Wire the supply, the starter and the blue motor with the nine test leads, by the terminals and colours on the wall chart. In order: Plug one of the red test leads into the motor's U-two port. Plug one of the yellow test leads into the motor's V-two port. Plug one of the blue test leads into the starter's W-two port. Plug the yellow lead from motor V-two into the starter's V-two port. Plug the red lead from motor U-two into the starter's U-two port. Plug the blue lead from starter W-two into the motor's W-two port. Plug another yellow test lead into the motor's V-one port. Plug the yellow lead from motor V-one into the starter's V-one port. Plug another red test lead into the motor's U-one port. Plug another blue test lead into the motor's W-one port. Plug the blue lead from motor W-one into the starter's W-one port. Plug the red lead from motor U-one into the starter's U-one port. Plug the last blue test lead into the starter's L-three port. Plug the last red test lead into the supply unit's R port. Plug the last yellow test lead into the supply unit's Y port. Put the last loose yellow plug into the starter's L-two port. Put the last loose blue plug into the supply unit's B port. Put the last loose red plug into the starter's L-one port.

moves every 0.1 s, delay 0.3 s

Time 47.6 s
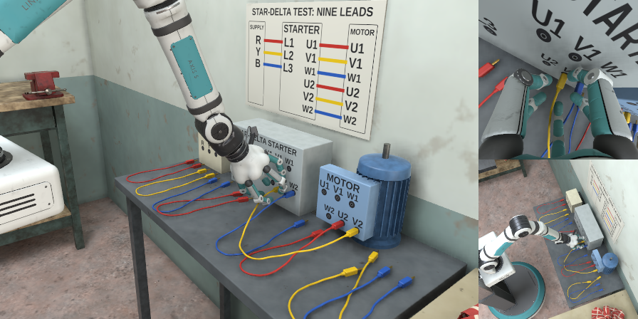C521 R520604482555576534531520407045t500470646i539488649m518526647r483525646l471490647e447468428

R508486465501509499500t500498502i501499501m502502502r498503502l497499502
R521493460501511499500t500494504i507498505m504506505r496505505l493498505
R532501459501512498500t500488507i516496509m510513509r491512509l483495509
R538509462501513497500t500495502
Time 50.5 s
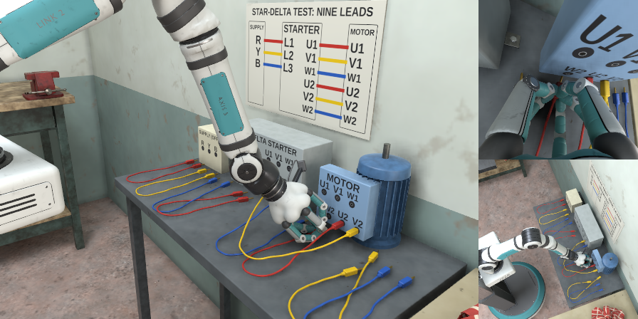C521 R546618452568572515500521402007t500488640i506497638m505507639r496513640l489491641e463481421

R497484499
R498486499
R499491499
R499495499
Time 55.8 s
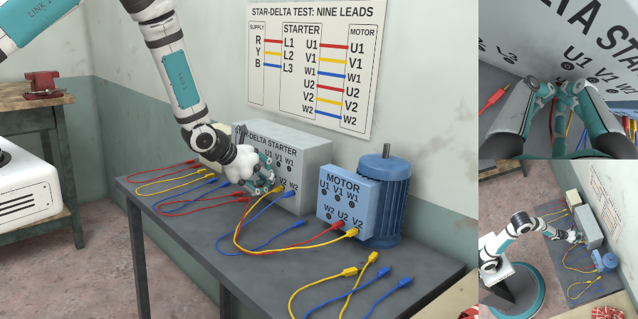C521 R518605493566564539530526408006t500489640i505497638m505507639r497513640l489491641e445474437

Rt500510493i487505490m490486488r510481486l520511484
Rt500499499i501501499m498498498r501493496l506506494
Rt500486505i517496507m509512506r491507504l489500503
Rt500482506i523494509m512518508r487513506l483498505
Rm511516507r486513506l481498506
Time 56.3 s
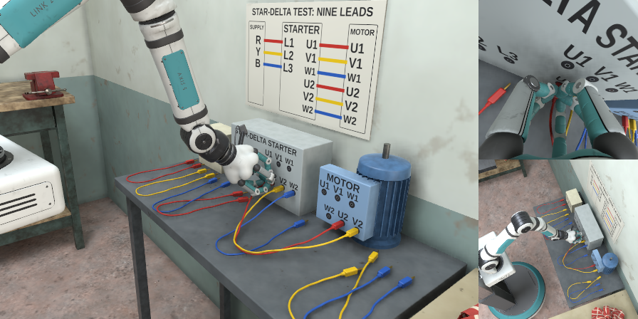C521 R518605493567563539530526408006t500489640i505497638m505507639r497513640l489491641e445474437

Rr489509504l485499504
Ri509497502r495503501l494501501
R501499500i509497502r499499500l500501500
Ri510496502m501502500
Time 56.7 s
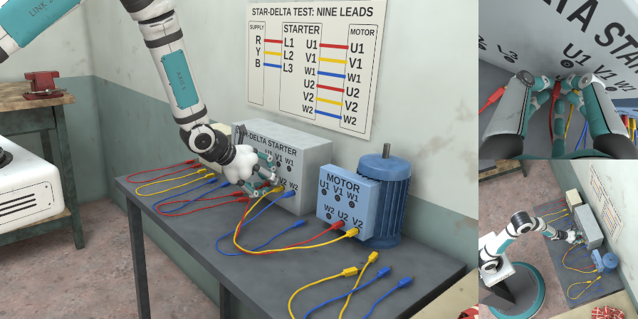C521 R517605492567563539530526408041t500471646i522493645m516522646r484524646l473489647e445473437

R500499499i511496503
R498498498i511496503
R496498496i511496503m500503501
R495498495
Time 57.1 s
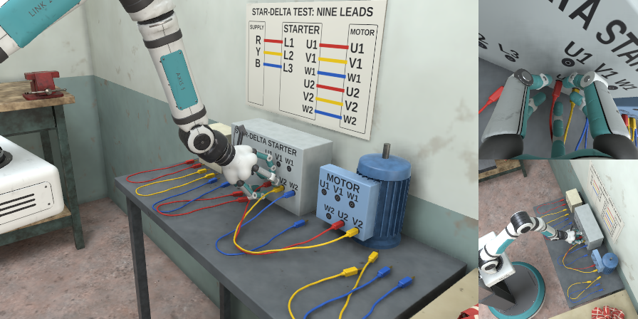C521 R517605492567563539530526408044t500470647i524493645m518523646r482525647l470490647e445473437

R493497494m500501500
R491493492t500504500i496501500m498497500r502497500l504501500
R488486490i493502499m498496500
R489481484500498501500t500503500i492503499
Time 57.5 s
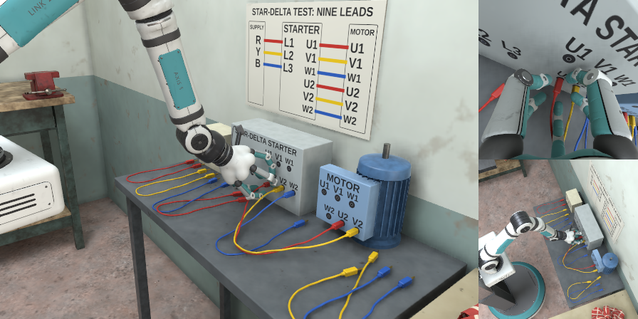C521 R516605491567563539530526408045t500470647i533489647m518525647r482525647l471490647e445472436

R495482476499494501500i496501498m499498499r501498499l502501499
R506487470498490502500i496501499m499499500r500499500
R518493466497487502500
R525498465497487502500l499500500
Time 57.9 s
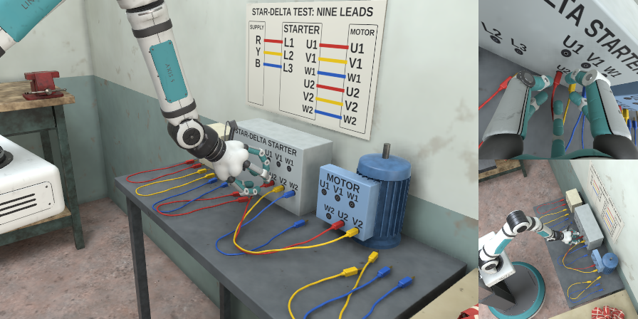C521 R511600487566563540531526408039t500473647i530490647m517522647r484522647l474491647e441467433

R525499466498487502500
R524499468498487502500
R525504472498487502500
R526511478497487502500
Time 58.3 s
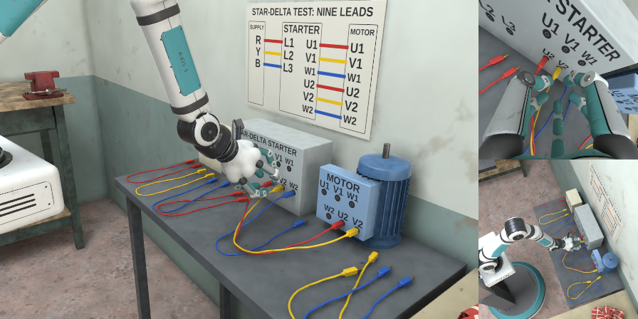C521 R517597474557567548545523414038t500473647i526491646m516522647r484521647l475492646e446462420

R525520489497488502500
R521527501498489502500
R513527506499493502500
R506521506
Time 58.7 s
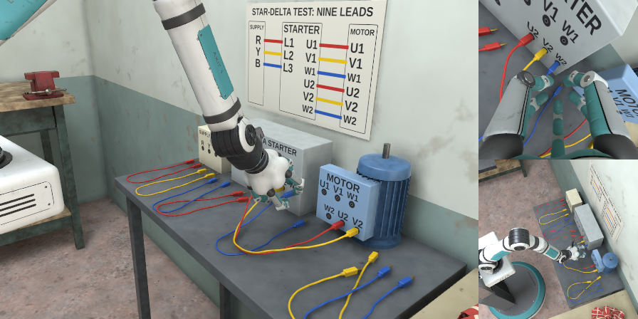C521 R528599462545570556560522423037t500473647i526491646m516522647r484521647l474492646e455465410

R502511503
R500503501500500499500
hold
hold
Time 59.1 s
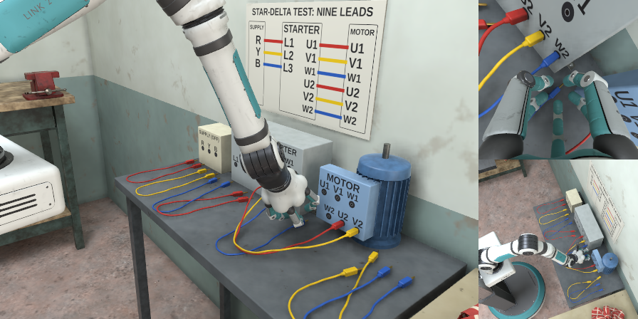C521 R534610464537572558567523429037t500473647i526491646m516522647r484521647l474492646e464476410

hold
hold
R501505500500503500500
R503511501500506500500
R503513502500505500500
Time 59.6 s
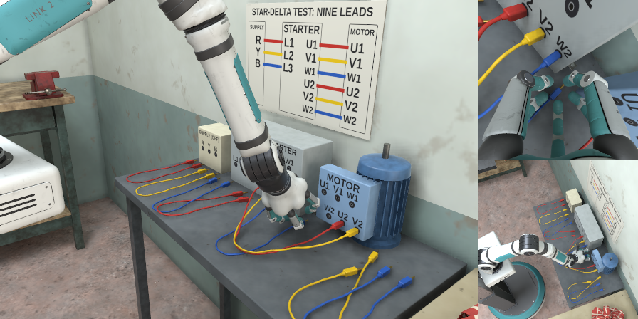C521 R535611464538572558567522429037t500473647i526491646m516522647r484521647l474492646e465477411

R502510502t500502500i499501500m499498500r502499500l501500500
R500505501t500501500m499499500r501500500
R500503500t500506497i492503497m494492496r504494497l507503497
Rt500514493i480506490m487483489r510484490l518507491
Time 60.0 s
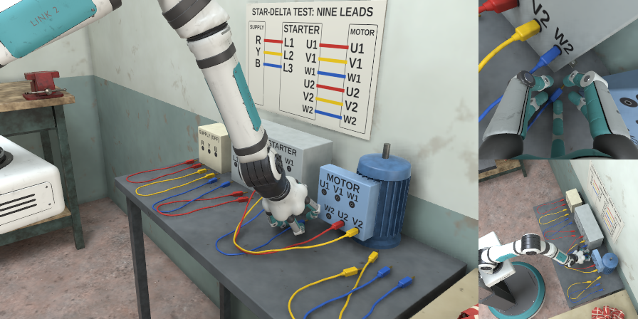C521 R536616465541572556563522426037t500473647i526491646m516522647r485521646l475492646e466480413

R500502500t500517491i478507487m486480486r512481487l520508488
R499501500500500499500t500518489i476508483m485479482r515477482l524510483
R499500499t500513493i484506489m489485488r510479485l520511486
R499500499t500511494i485506490m489486488r510480485l520513485
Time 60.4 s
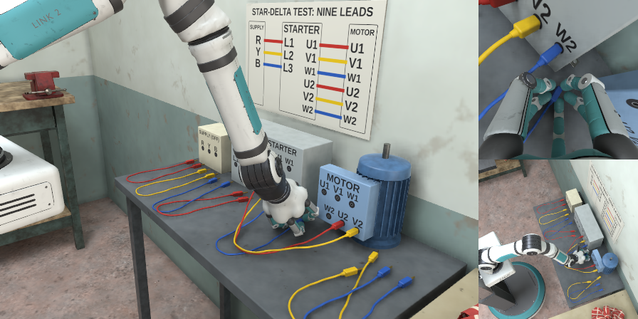C521 R536617465541572556563522425016t500483642i514495641m508511641r493515642l485492642e467481413

Rt500513492i482507487m487483485r511477482l523514482
Rt500514491r512477481
R499497499i481507485r512476480l524515480
R496490495m486482483
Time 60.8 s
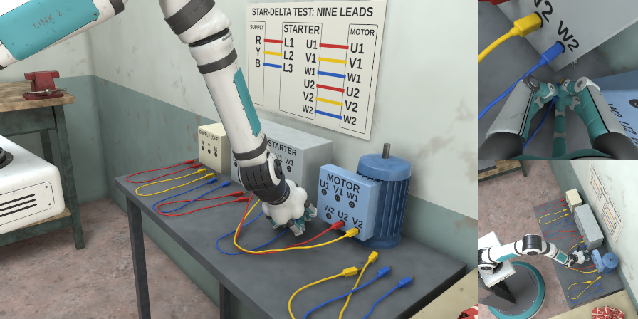C521 R536618465541572556563521425006t500489640i508497638m505507639r496512641l488491641e467482413

R493482489500501500500t500514491
R493477484500503500500
R495478481500506500500i481507485
R500483480500511500500t500514490
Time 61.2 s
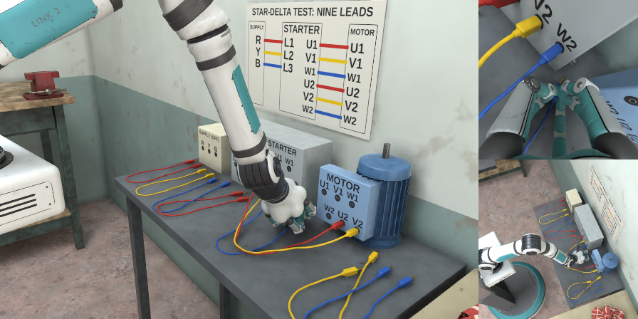C521 R535615464542572556563521425005t500490640i507497638m505507639r497512641l489491642e466480413

R505488479500515500500
R509492480500516500500
R512495482500516500500
R513500489500512500500
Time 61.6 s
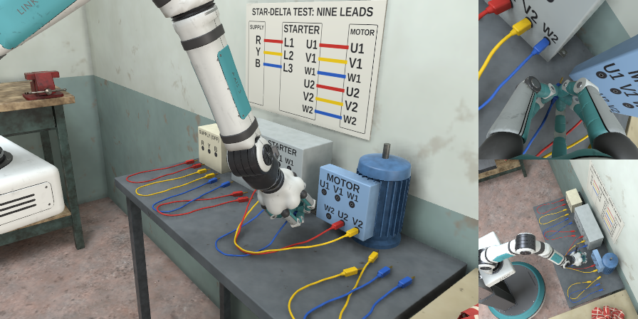C521 R534607455548572550553522418005t500490641i507497639m505507640r497512642l489491642e461472409

R513503496499506500500
R509503500
R503500500500501500500
hold
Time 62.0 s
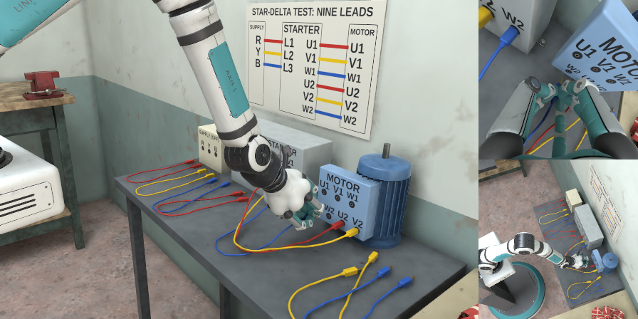C521 R540606449557572540536522409005t500490641i507497639m505507640r497512642l489491642e460470408

hold
hold
hold
R504500502500501499500
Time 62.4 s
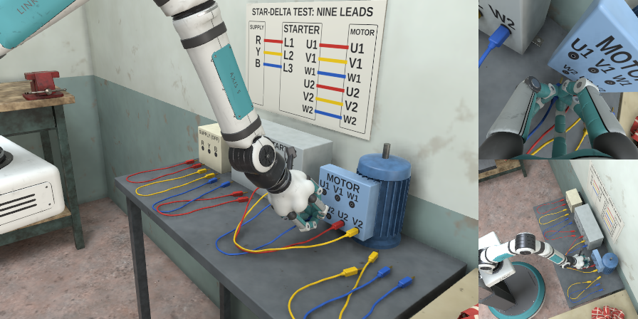C521 R542607449557572539535522409005t500490641i507497639m505507640r497512642l489491642e461471409

R508500505500502499500
R507502504
R505503501
R503503500
R502502500
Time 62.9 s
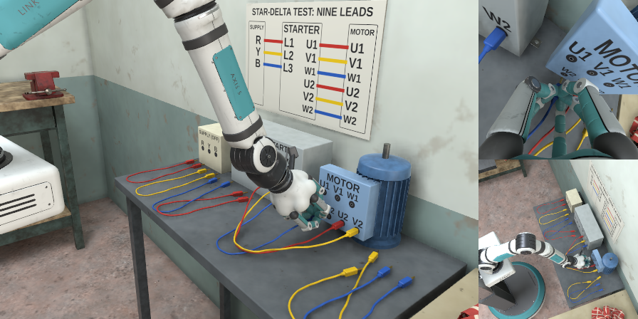C521 R544607450558572538534521408005t500490641i507497639m505507640r497512642l489491642e462473410

R501501500
R503500502
R506500504
R509499507
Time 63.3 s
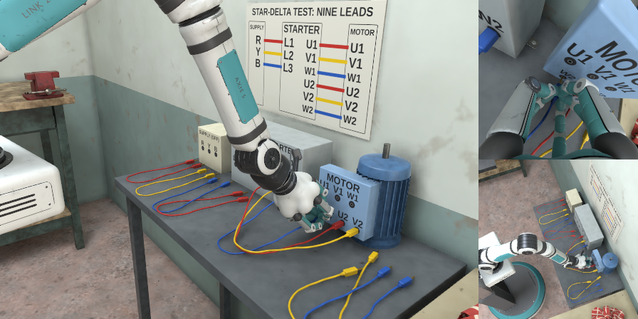C521 R545609451558572538534521408005t500490641i507497639m505507640r497512642l489491642e463474410

R511500508501501499500
R510500508
R509499507
R505499504
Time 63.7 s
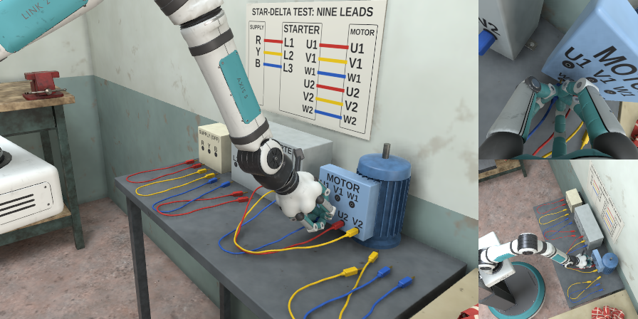C521 R547609452558572538534521408005t500490640i507497639m505507640r497512642l489491642e463475411

R501499501
R498499498500499500500
R497499498
hold
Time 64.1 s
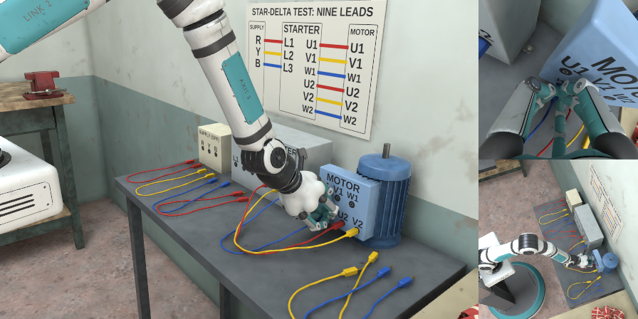C521 R549609453559571538533522408005t500490640i507497639m505507640r496512642l488491642e464476412

hold
Rt500511492i484506487m488484485r511479482l522512482
R498499498t500499499i498501498m497496496r502491494l508507494
Rt500485505i515496506m508512505r491507503l490500503
Rt500480506i521494508m512518507r487513505l483498505
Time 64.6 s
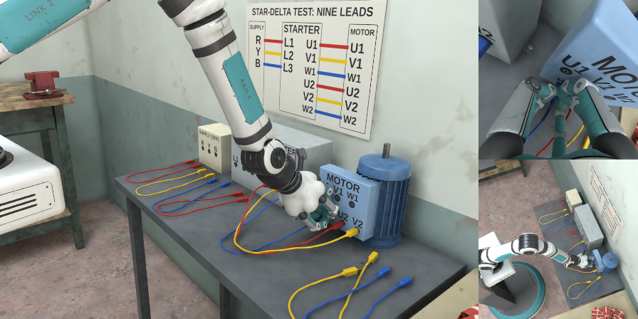C521 R548609453559571538534522408005t500490640i507497639m505507640r497512642l489491642e464476411

R498499499i521494507r485514505l481498505
Ri521494506r488510503l485499503
Ri520494505r495503501l494501501
Ri521494505m502503501r499500500l499501500
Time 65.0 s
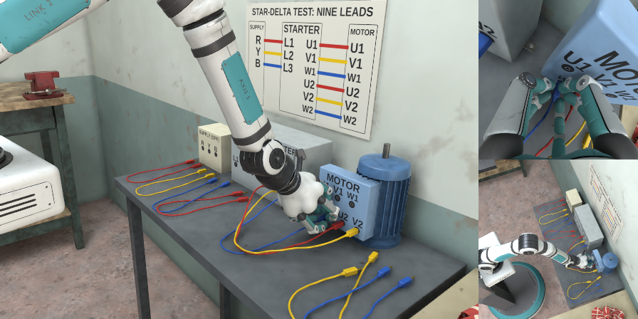C521 R547610452558572538533522408030t500475645i516494643m513518645r489520645l479490645e464476411

R503497501i521493505r501499500l502501500
R502496500i522492506m502504501r501499500
R501496499i523492505
R500496499i522492505m501505501
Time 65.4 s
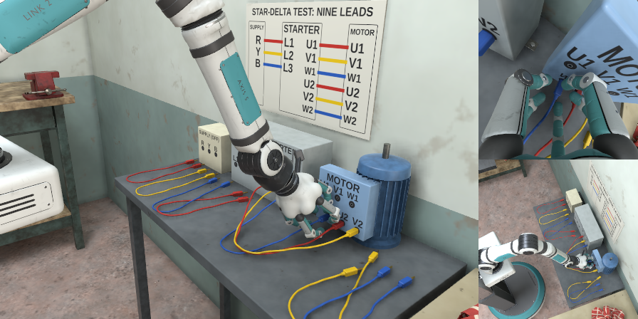C521 R547610452558572538534522408044t500470647i521494644m517522646r481525647l470490647e464476411

R498495497i521492504
R496494496m501505501
R493490494t500504500i499500501m498499501r502497500l503501500
R489484491i493502499m498497500
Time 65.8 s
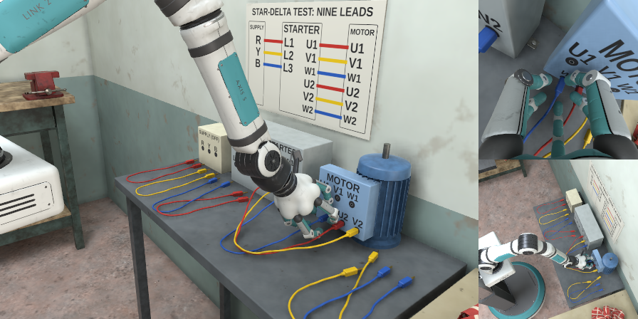C521 R545610451559571538534522408044t500470647i530491647m518523646r482525647l471491647e463475411

R489481483499502500500t500503500l503501500
R492482473500505500500i490503498
R501487464500507500500
R512493457500508501500
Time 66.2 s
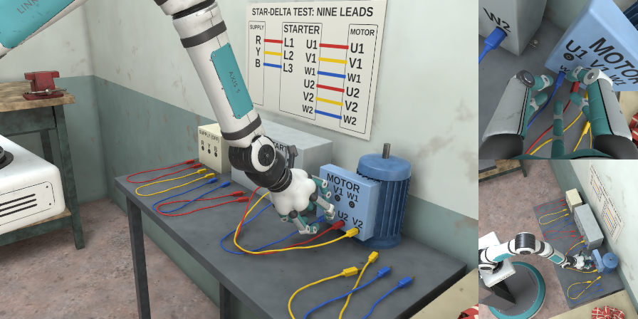C521 R542605448559571538533522408040t500473647i533489648m517523647r483523647l473491647e461471409

R519498454500508501500
R521500453500508500500
R519505461499508500500
R514515473499507500500
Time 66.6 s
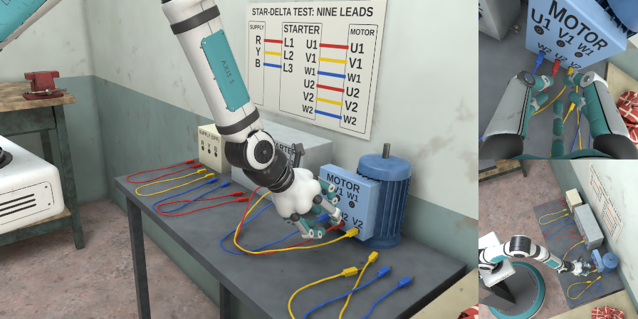C521 R544601432562572532524522405038t500473647i526491647m516522647r484522647l474492647e458466402

R509523486500505500500
R506524495
R504516499
hold
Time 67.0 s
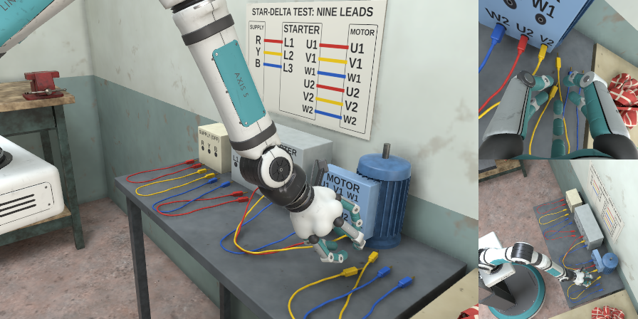C521 R552605417565572525514521403038t500473647i526491647m516522647r484522647l474492647e462469395

R499500500
hold
hold
hold
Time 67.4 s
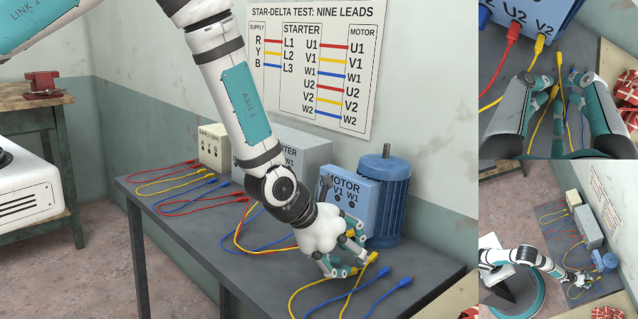C521 R554611417565572524512522403038t500473647i526491647m516522647r484522647l474492647e467475395

hold
R498498500
hold
R499499500
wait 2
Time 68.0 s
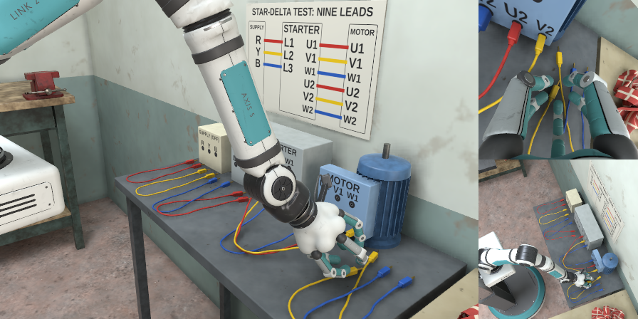C521 R553611417565572524512522403038t500473647i526491647m516522647r484522647l474492647e467475395

R506501501498501504500
R512503502497502508500
R511505501497502507500
R506507499498502504500
R502508499
R500507500t500502500i498501500m499498500r501499500l502500500
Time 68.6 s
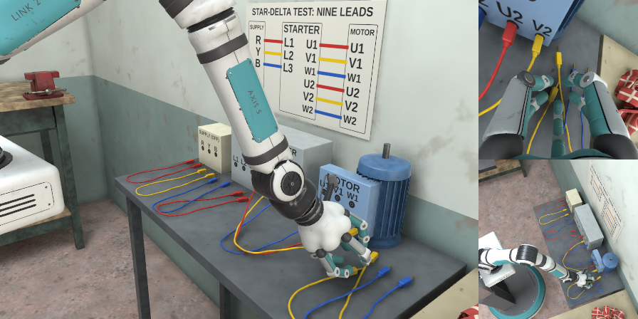C521 R556612417561576522510520403038t500473647i526491647m516522647r484522647l474492647e468476396

Rt500503499i497501499m498497499r502497499l504501499
R499501500t500509496i487504494m492489494r508489494l513504494
Rt500517491i477508487m485480487r514480487l523508487
R499500500t500518490i475508485m485479485r515479485l524508485
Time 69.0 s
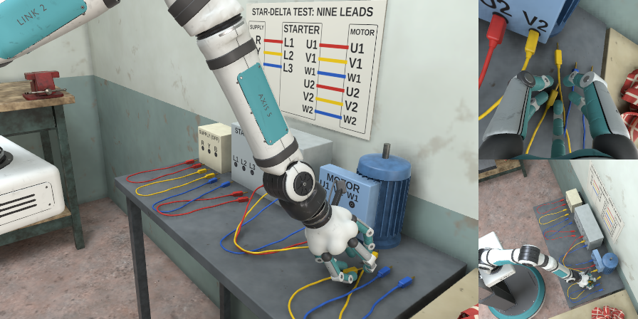C521 R558616417559579519507519402038t500473647i525492647m516522647r484522647l475492647e469479397

R499500499t500517490i478507484m486481484r514478482l524511482
Rt500514491i482507486m488484485r511478482l522514481
hold
R498497500t500512492i485506488
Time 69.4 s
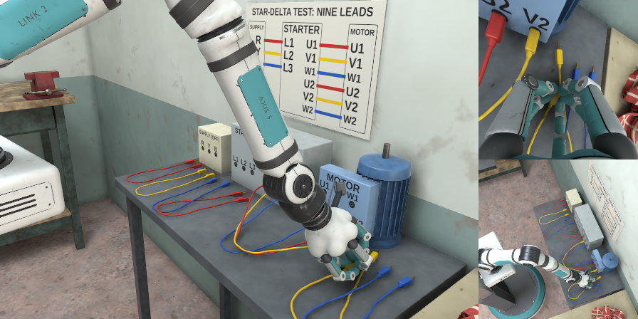C521 R558617417559579519507519402009t500487640i508496638m506508639r495513641l488491641e470480397

R493490498
R487484496500499500500t500507496i491504493m492489491r506483489l516511488
R487484496500495500500t500504498i494503496m494492494r504486492l513510491
R489488498500491500500t500505497
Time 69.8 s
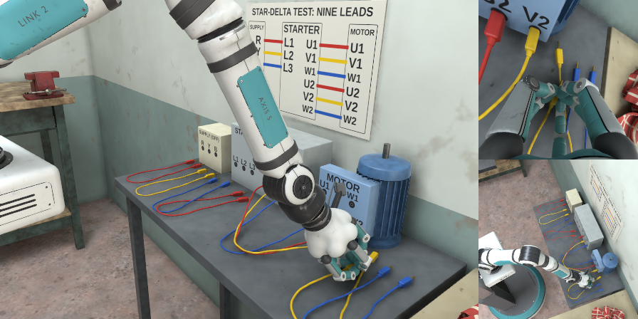C521 R558617417559579519507519402007t500489640i506497637m506508639r496513641l489491641e470479397

R493494500500487500500i493503495m494491493r504485491l513510490
R495500501500485500500i492503494m493491492r505484490
R496507500500489501500t500507495i490504493m492489491r506483488l516511488
R497511500500494501500t500508494i490504492m492489490r507482487l516511486
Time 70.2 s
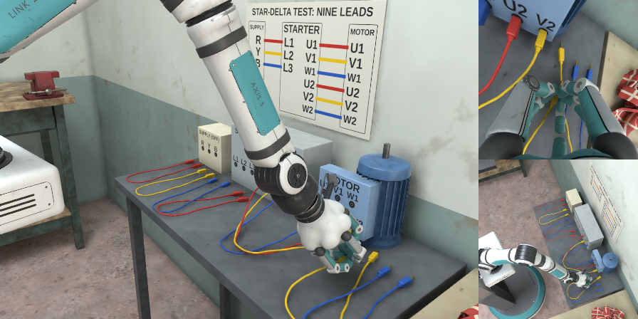C521 R553611416557579523514518403008t500488641i507497638m506508639r496513641l489491642e466474395

R498508500i489504492m491488490l517512486
Rt500509494i489505491m491488489r507481486
Ri488505491m490487489l518512485
hold
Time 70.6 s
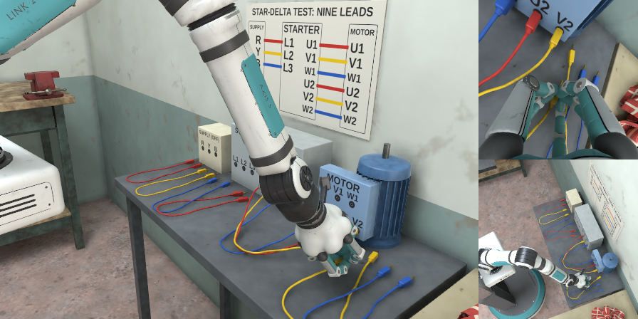C521 R551614417552579532529518406008t500488640i506497638m506508639r496513641l489491642e468476392

Rt500507496i491504494m493490492r506486490l514509490
R499497500t500502499i497501498m497497498r502495497l505503497
R499494500t500499500i501500500m500501500r500501500l499500500
R499485500
R499477499501500499500t500500499m501500499r500500499
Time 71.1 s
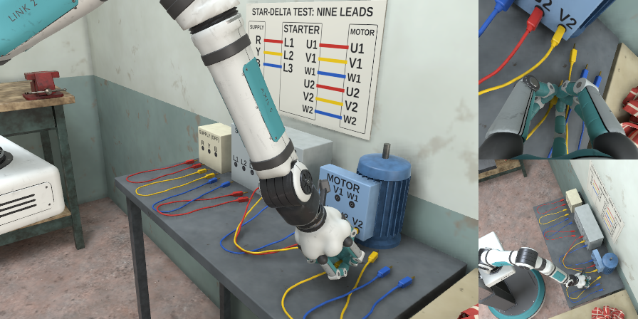C521 R551614417552579532530518406008t500488640i506497638m506508639r496513641l489491641e468476392

R500476499502502498500t500500499i500500499m501500499l500500499
R501481500502506498500t500498500i502499500m502502500r499501500l498499500
R502489502502509497500t500492502i510497503m505507503r494505502l491499502
R502495502502511495500t500489504i514496506m507510505r491506503l486499503
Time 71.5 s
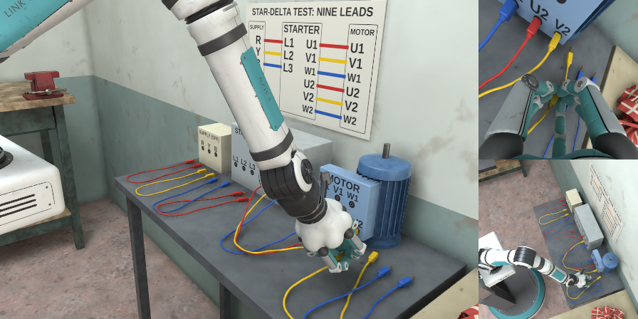C521 R551609417553579532530519406013t500486641i508496639m507510640r495516642l487490642e465472392

R502501501502511495500t500493504i511497506m505507505r494503503l492501503
R502507500502510496500t500496503i508498505m504505504r496502503l496502503
R501513499501507497500t500498502i505499503m502503502r498501502l499502502
R500517499r498501501
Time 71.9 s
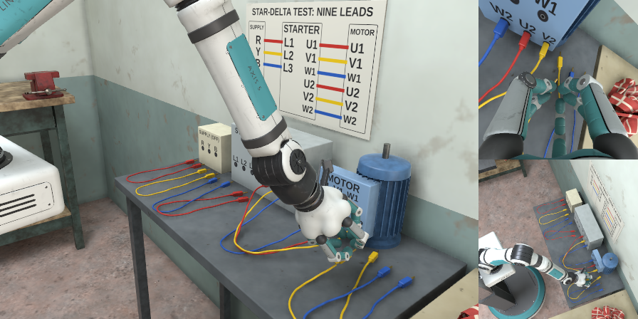C521 R553604417561574527517521404028t500477643i518493642m512517643r488520644l477490644e463470394

R500515499500501499500t500498501m501502501
Ri502500501
R499501500r499500500
hold
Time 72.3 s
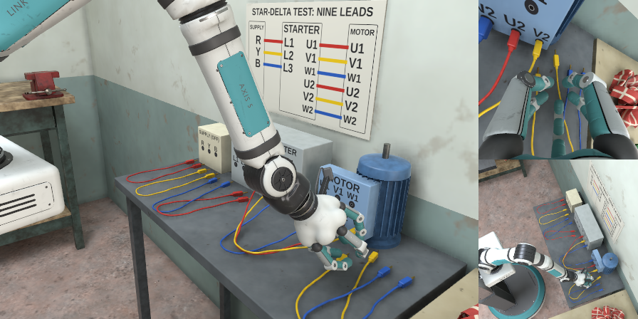C521 R554609417565572523510522403035t500475646i524492646m515520646r486521646l475492646e466473396

hold
R499492500500493500500
R498486500501487499500
R498483500501484499500
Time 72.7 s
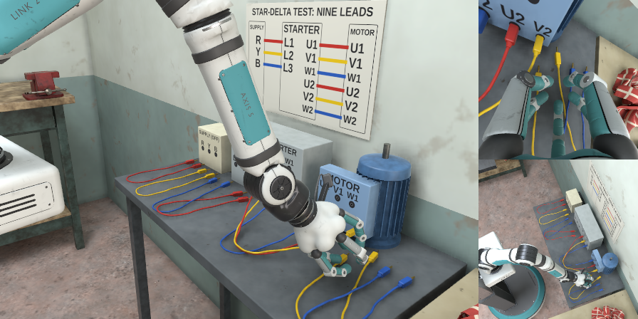C521 R554611417566572523510522403037t500473646i525492647m515521646r485522646l475492646e467475396

R498484501501484499500
R499484502500484499500
R498486503500483500500
R499489507501483500500
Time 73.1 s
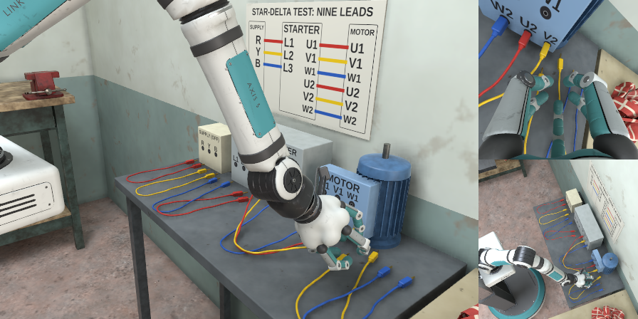C521 R553606418561571535528522407037t500473646i525492647m515521646r484522646l475492646e466473392

R500495510501484500500
R499502512500484500500
R499508510500484499500
R498513506501485499500
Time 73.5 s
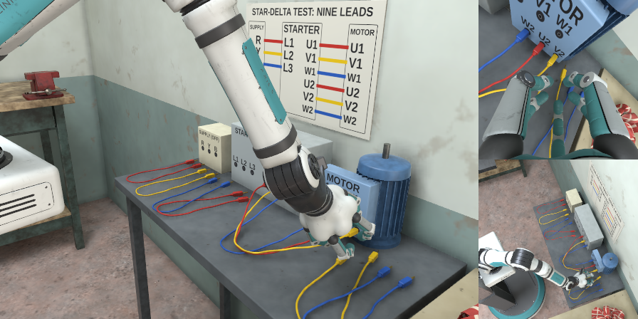C521 R553601420552570549549522416037t500473646i525492647m515521646r484522646l475492646e465471388

R498517504501487500500
R500517504501492500500
R501516504
R500509502
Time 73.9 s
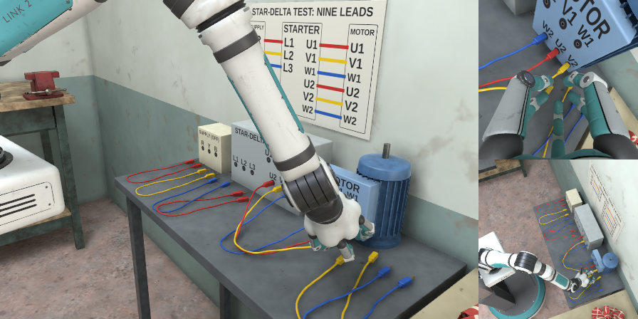C521 R553605424540570560567522429037t500473646i525492647m515521646r484522646l475492646e469477387

hold
R499499500
R499499500
R499499501500501500500
